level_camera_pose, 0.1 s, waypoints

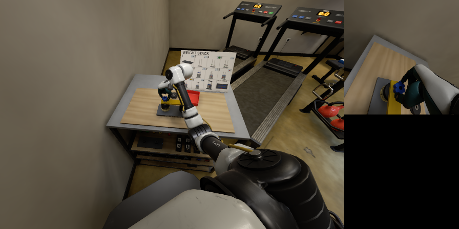R -43 486 546, 1 100 1, -89 0 45, 13, tips 16 27 124, 15 67 125, 7 43 66, -10 40 59, -21 40 53. Base. Head -28 49. Camera 1506, 0 76 64, 100 0 0
R489621387501600501411500545013t500500500i500500500m500500500r500500500l500500500 B500500500 E500500

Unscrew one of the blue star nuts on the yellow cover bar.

R489621387501600500401501514000t503526491i504475491m500500498r500501497l500501498 B500500501 E505499
